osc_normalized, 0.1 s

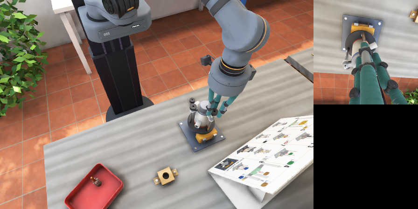R 637 212 1041, 0 -1 -100, 79 -62 1, 23. Base. Camera 894 -88 1581, -55 20 -81, 39 92 -4

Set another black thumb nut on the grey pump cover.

[0.000, 0.002, -0.038, 0.000, 0.000, 0.000, 0.77, 0.000, 0.000, 0.000]
